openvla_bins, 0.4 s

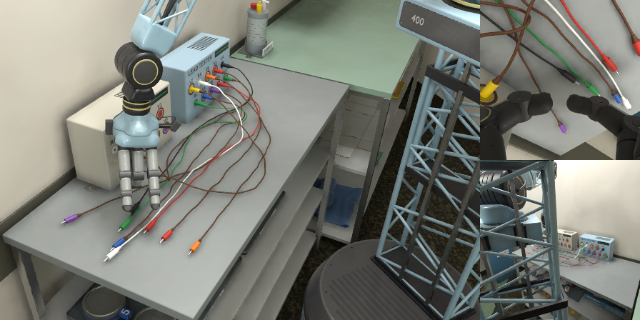R -251 45 1162, -14 87 46, 32 48 -81, 16, tips 0 -21 157, 30 119 162, 0 18 160, -30 124 158. Base. Camera 790, 4 -82 -57

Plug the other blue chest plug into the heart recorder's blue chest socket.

122 176 69 134 58 78 27 128 128 128 128 129 127 128 128 128 128 128 128 128 128 128
